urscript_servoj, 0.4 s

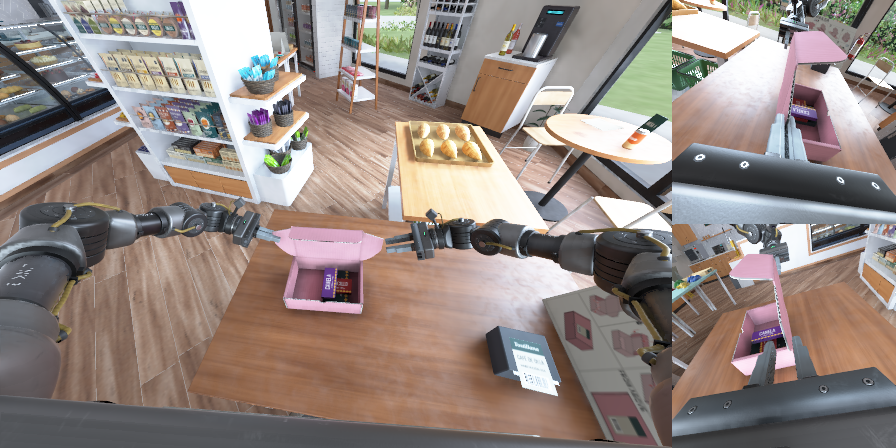R joints 72 40 -110 78 -2 44 -119, 568 -141 171, 0 94 -34, 100 -2 -5, 24. L joints 74 42 -116 66 1 61 -119, 579 222 171, -5 -94 -34, -100 4 5, 2. Torso joints 839. Base. Camera 129 3 735, 68 4 -73, 6 -100 0
servoj([1.2610, 0.7036, -1.9278, 1.3531, -0.0380, 0.7714, -2.0705]) # right
rq_move(200) # right
servoj([1.2973, 0.7340, -2.0279, 1.1451, 0.0216, 1.0667, -2.0781]) # left
rq_move(250) # left
set_torso([0.839])
set_base([0.000, 0.000, 0.0000])

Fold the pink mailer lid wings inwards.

servoj([1.2718, 0.6389, -1.9531, 1.3411, -0.0004, 0.7368, -2.0297]) # right
rq_move(255) # right
servoj([1.2971, 0.7340, -2.0268, 1.1468, 0.0214, 1.0672, -2.0765]) # left
rq_move(255) # left
set_base([0.000, 0.000, -0.0005])
